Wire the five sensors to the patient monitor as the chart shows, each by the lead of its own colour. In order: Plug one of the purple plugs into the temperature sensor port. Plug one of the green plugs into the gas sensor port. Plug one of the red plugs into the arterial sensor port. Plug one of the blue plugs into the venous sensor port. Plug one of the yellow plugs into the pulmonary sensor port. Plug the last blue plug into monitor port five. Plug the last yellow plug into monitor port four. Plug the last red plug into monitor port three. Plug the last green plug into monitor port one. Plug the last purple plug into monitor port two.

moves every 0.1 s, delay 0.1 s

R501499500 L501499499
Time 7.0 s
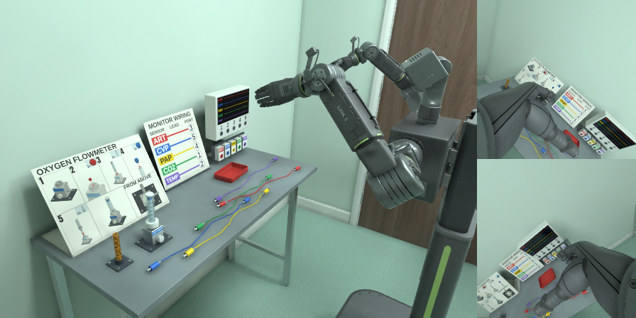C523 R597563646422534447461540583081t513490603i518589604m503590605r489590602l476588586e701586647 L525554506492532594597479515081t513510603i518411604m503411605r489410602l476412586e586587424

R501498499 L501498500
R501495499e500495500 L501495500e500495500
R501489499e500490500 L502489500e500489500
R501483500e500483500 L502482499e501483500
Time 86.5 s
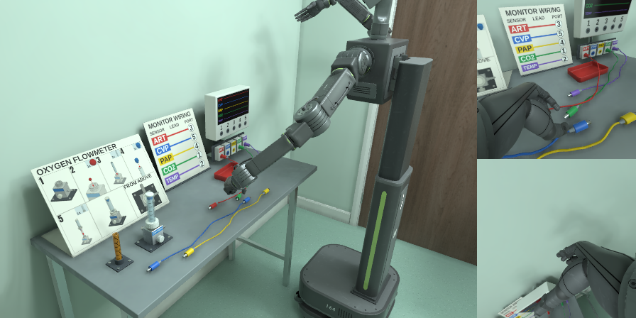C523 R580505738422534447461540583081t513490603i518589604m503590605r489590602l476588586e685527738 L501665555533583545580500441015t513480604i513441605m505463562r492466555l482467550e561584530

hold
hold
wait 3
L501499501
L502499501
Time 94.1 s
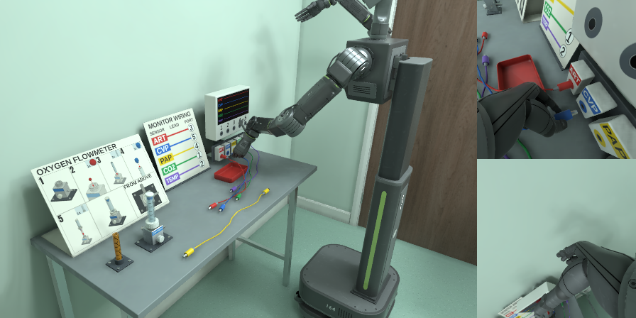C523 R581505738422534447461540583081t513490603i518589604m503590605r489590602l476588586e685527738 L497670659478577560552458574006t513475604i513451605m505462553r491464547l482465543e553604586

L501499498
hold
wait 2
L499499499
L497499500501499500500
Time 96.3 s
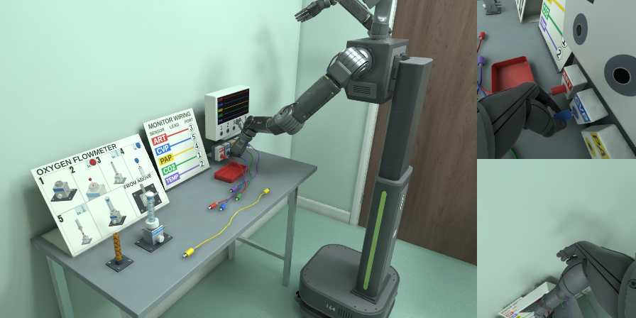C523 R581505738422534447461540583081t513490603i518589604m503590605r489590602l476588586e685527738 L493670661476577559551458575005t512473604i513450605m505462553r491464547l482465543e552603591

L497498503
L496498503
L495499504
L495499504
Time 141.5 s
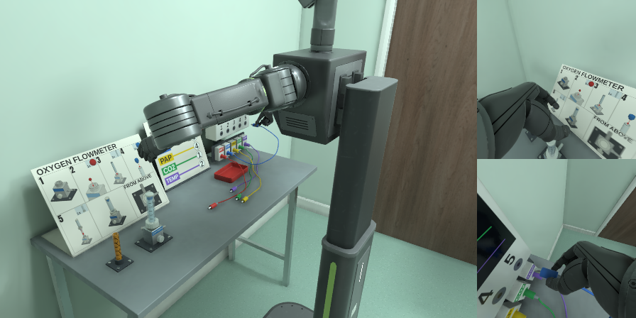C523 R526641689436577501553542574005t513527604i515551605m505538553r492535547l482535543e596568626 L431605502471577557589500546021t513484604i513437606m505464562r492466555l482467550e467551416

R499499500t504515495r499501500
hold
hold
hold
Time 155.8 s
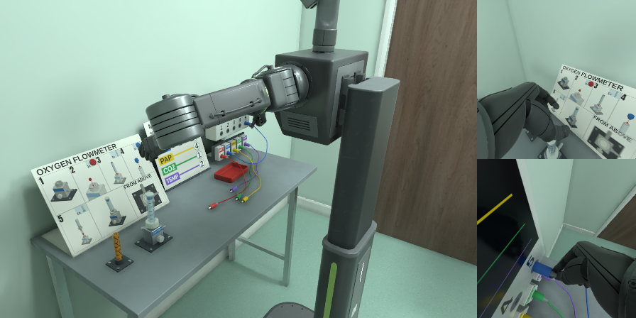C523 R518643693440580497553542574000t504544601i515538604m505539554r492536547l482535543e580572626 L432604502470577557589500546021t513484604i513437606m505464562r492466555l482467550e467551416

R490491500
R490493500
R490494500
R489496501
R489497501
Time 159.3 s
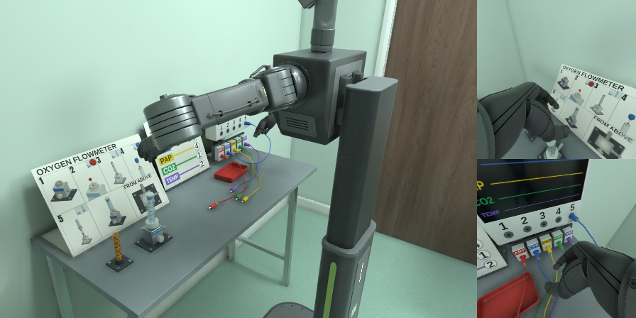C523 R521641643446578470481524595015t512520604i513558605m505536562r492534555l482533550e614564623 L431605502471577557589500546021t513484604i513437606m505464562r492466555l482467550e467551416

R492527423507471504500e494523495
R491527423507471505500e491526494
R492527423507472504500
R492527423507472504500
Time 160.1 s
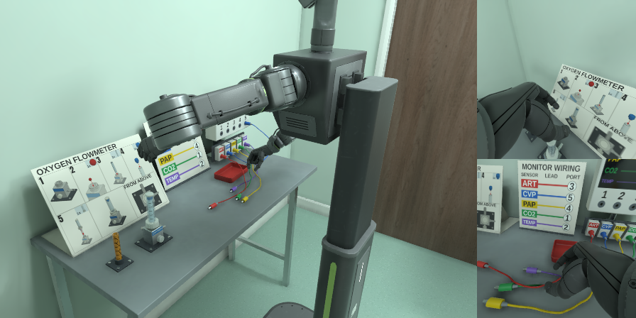C523 R515659592465581453425505566015t512520604i513558605m505536562r492534555l482533550e608583617 L431605502471577557589500546021t513484604i513437606m505464562r492466555l482467550e467551416

R497512464504487502500
R498507480502492501500
hold
R501500497500499500500
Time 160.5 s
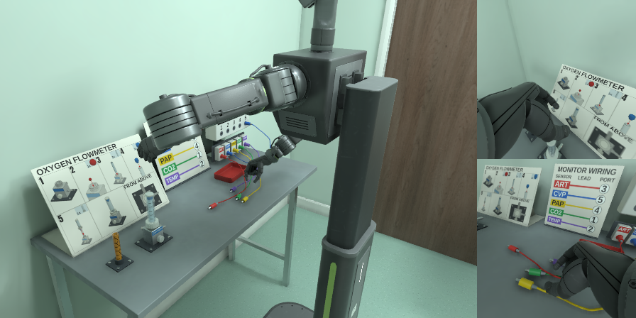C523 R514665578471583452414500551015t512520604i513558605m505536562r492534555l482533550e603589615 L431605502471577557589500546021t513484604i513437606m505464562r492466555l482467550e467551416

hold
hold
R501500500
hold
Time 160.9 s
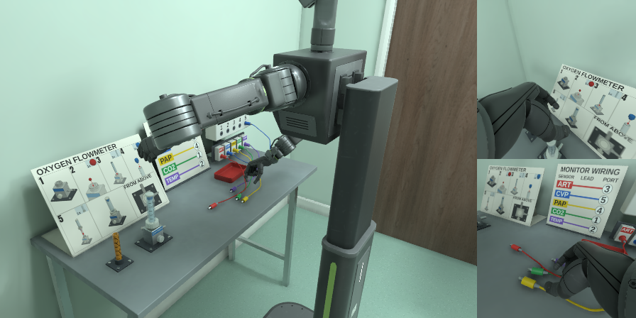C523 R514665577472583451414500551015t512520604i513558605m505536562r492534555l482533550e603589615 L431605502471577557589500546021t513484604i513437606m505464562r492466555l482467550e467551416

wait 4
R501500501
hold
hold
hold
R499502497
R497506493
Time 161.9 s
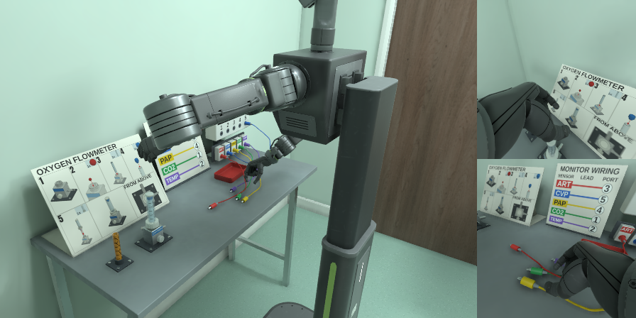C523 R514665577472583451414500551015t512520604i513558605m505536562r492534555l482533550e603589615 L431605502471577557589500546021t513484604i513437606m505464562r492466555l482467550e467551416

R494512486
R492518482
R491521479
R490522480501499500500
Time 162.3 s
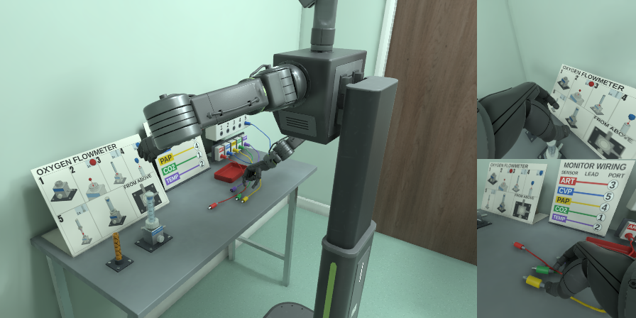C523 R511669573472583451414500551015t512520604i513558605m505536562r492534555l482533550e601593612 L431605502471577557589500546021t513484604i513437606m505464562r492466555l482467550e467551416

R492521483
R494519488
R498515492
R499512496
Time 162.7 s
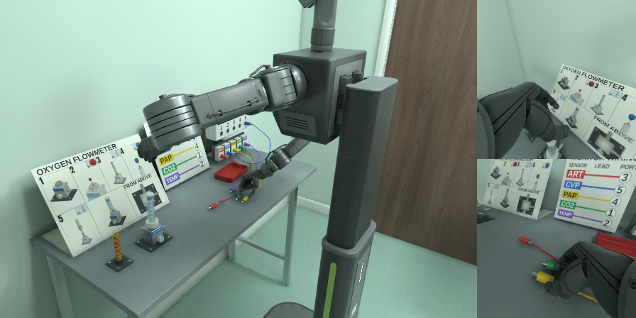C523 R508676568472583451413500550015t512520604i513558605m505536562r492534555l482533550e597600607 L431605502471577557589500546021t513484604i513437606m505464562r492466555l482467550e467551416

R500508498
hold
hold
hold
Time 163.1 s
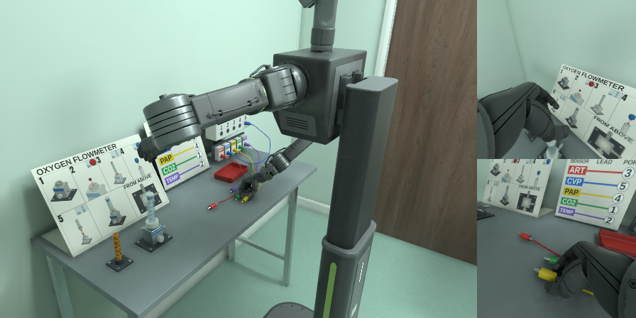C523 R508679567472583452413500550015t512520604i513558605m505536562r492534555l482533550e597602605 L431605502471577557589500546021t513484604i513437606m505464562r492466555l482467550e467551416

R501500500
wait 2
R500499499t500504500i500496500
hold
R500498498i500496500
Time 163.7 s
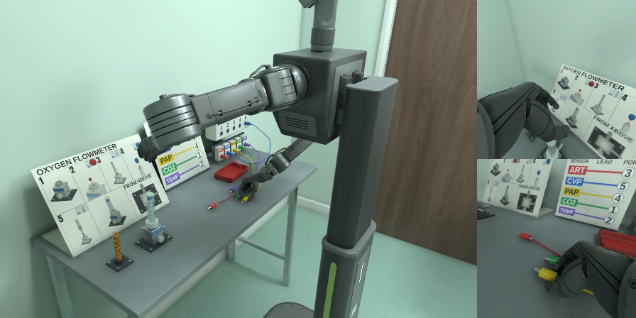C523 R508679567472583452413500550013t512521604i513557605m505536562r492534555l482533550e597602605 L431605502471577557589500546021t513484604i513437606m505464562r492466555l482467550e467551416

Rt500503500i500496500
R500499498t500503500i500496500
R500499498t500503500i500496500
R500496498500501500500t500501500i500499500
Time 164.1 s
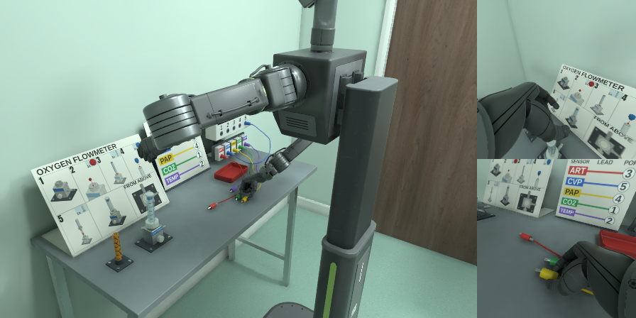C523 R508679566472583452413500550007t513525604i513552605m505536562r492534555l482533550e596602605 L431605502471577557589500546021t513484604i513437606m505464562r492466555l482467550e467551416

R501492500499503500500t501506498i501494498m500500499r500500499l500500499
R502484504498506500500t501511497i502489496m500500497r500500497l500500498e503493508
R503477509497509499500t501514496i502486495l501500498e507489511
R504468521496514499500t501511496i502489496m500500497r500500498l501500498e512483515
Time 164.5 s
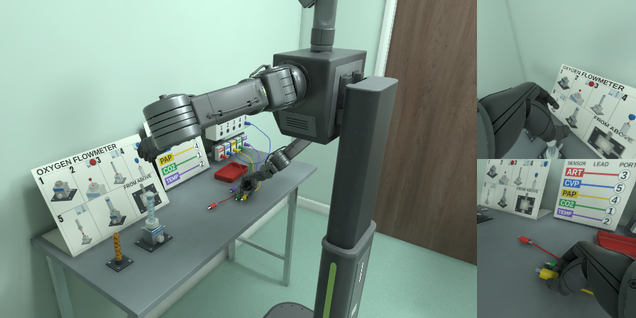C523 R508676567470583452415501553005t513526604i513551605m505537560r492534554l482533549e597602606 L431605502471577557589500546021t513484604i513437606m505464562r492466555l482467550e467551416

R506462534494519498500t501507498i501493498m500500497r500500498l501500498
R508458549493524498500i501494498r500500498l500500498
R509456559492527498500t501508498i501493498m500500497r500500498l500500498
R509454564492529498500t501510497i502491497r500500498l500500498
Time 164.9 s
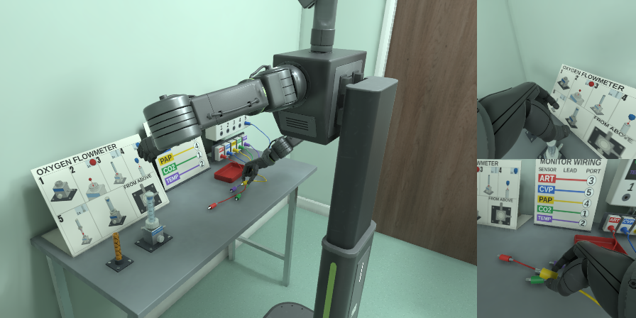C523 R509665576463581454427506568005t513526604i513551605m505537557r492534551l483533547e602595611 L431605502471577557589500546021t513484604i513437606m505464562r492466555l482467550e467551416

R509454566492530497500t501511497i502489497m500500498r500500498e519463518
R510454567492530497500t501513496i502488496m500500498r500501498l500501498e516461517
R509456568491530497500t501514496i501487495e514462515
R510462569491530498500m500501498e511466512
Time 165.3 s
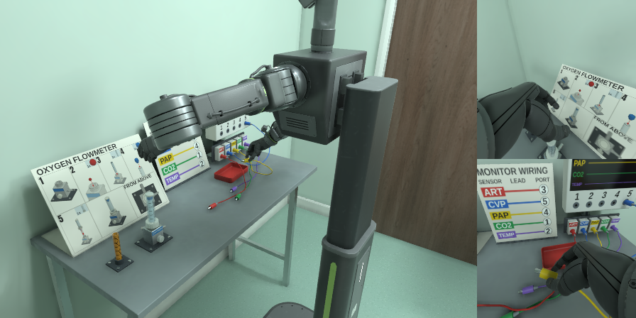C523 R511650598451578461454515587005t513527604i514550605m505537555r492534549l482533544e609583617 L431605502471577557589500546021t513484604i513437606m505464562r492466555l482467550e467551416

R510469571491530498500t502514496i502486495r499501499l500501499
R510477575492531497500t502515495
R510484578492531497500
R510489579492530497500
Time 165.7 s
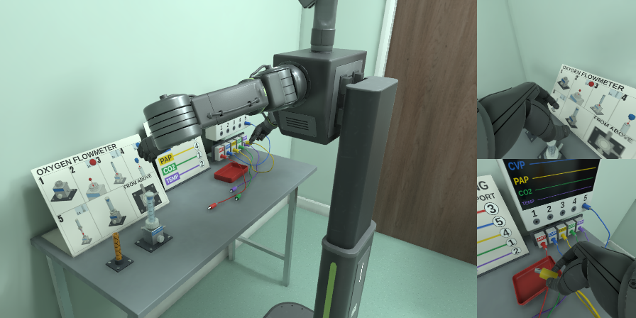C523 R515638626441576473492527596005t513527604i513550605m505538553r491535548l482535543e613572621 L431605502471577557589500546021t513484604i513437606m505464562r492466555l482467550e467551416

R510491580492530497500
R510492580492530497500
R509493578492530497500e480501506
R507496572493527497500e474505506
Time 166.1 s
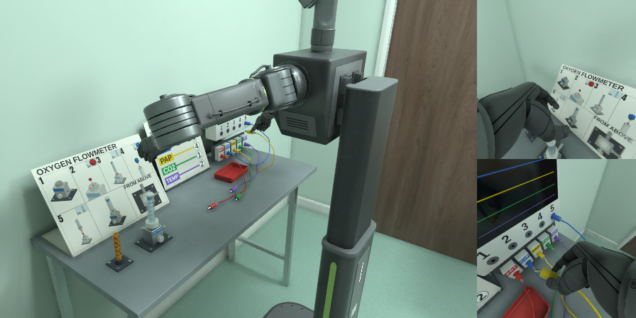C523 R518635654436576487525536590005t513527604i513550605m505538553r491535547l482535543e611570622 L431605502471577557589500546021t513484604i513437606m505464562r492466555l482467550e467551416

R503501563494524498500e469508506
R497508548496518498500
R491513534497513499500
R488514521499508499500
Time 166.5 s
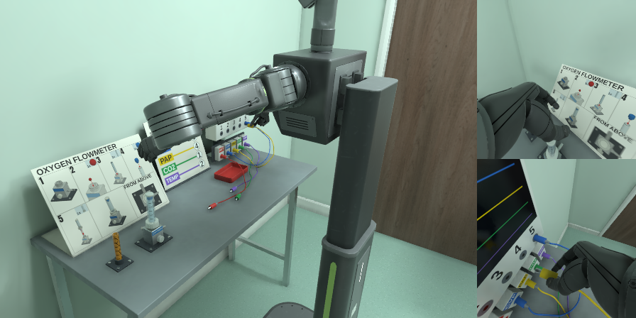C523 R518636674436577498548542577005t513527604i513550605m505538553r491535547l482535543e602572624 L431605502471577557589500546021t513484604i513437606m505464562r492466555l482467550e467551416

R488513513
R490509508501502499500
R493505505t501512497i502488496r500501499
R495502503t501507498i501492498
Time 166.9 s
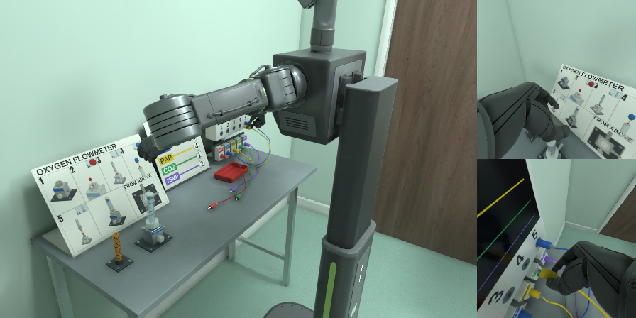C523 R514640679436577501552543574005t513527604i513550605m505538553r491535547l482535543e593576624 L431605502471577557589500546021t513484604i513437606m505464562r492466555l482467550e467551416

R497500502t501506498i501494498m500500501r500501500
R498500501r500500501l500500501
hold
Rm500500501
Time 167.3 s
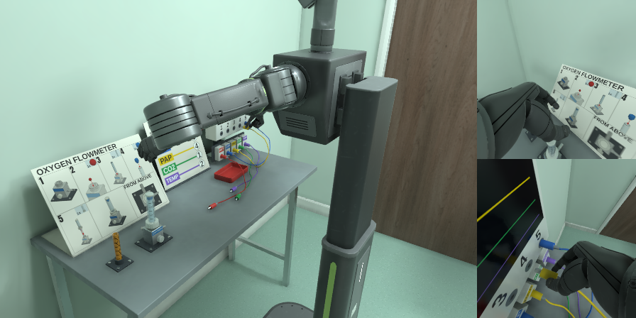C523 R513641680437577501552542574006t513526604i513551605m505538553r491536548l482535543e591577624 L431605502471577557589500546021t513484604i513437606m505464562r492466555l482467550e467551416

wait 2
R500499501
R499499502
R497498503500501500500
R495498504
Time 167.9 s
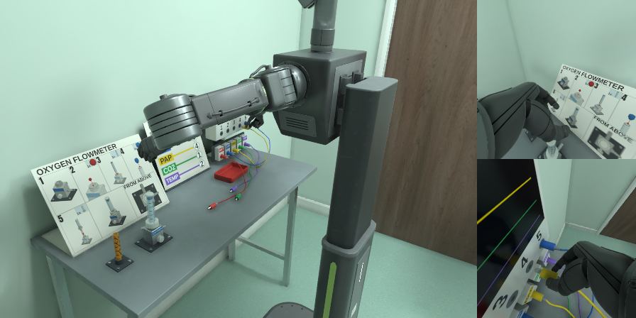C523 R513641681437577501553542574005t513527604i513551605m505538554r491536548l481535544e590577624 L431605502471577557589500546021t513484604i513437606m505464562r492466555l482467550e467551416

R495498505
R495499504
R496499504
R496499503
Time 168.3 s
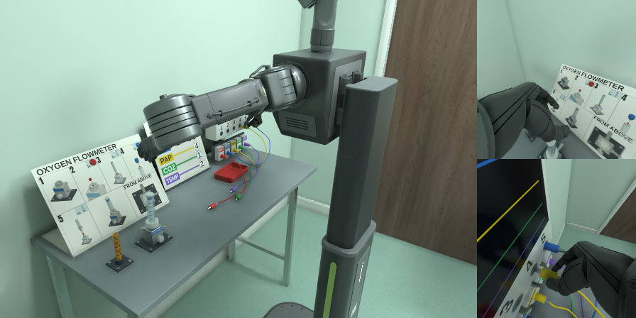C523 R511640683437577501553542574005t513527604i513551605m505538554r491536548l481535544e588577624 L431605502471577557589500546021t513484604i513437606m505464562r492466555l482467550e467551416

hold
R497499501t502508498i501492497
Rt503509498i502490497
Rt503511497i502489496m500500499l500500499
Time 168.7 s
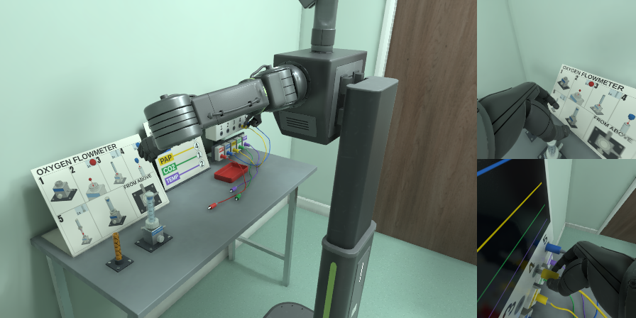C523 R510640683437577502553542573005t512527604i513551605m505538554r491536548l481535544e586577624 L431605502470577557589500546021t513484604i513437606m505464562r492466555l482467550e467551416

Rt504512496i502488496r500500499
Rt504514496i502487495
Ri502486495
hold
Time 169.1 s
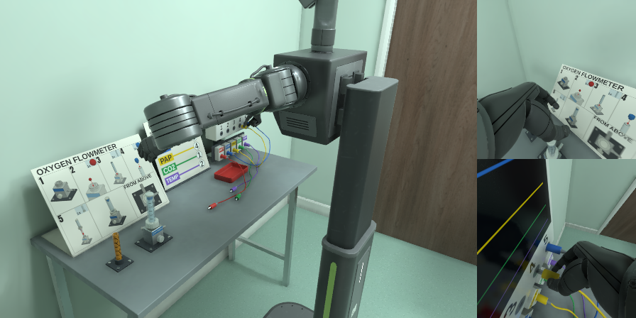C523 R510640683437578502553542573004t511527604i513550605m505538553r491536547l481535543e586577624 L431605502471577557589500546021t513484604i513437606m505464562r492466555l482467550e467551416

R500500500
R501500499
R502500498
R504500496
R505500495
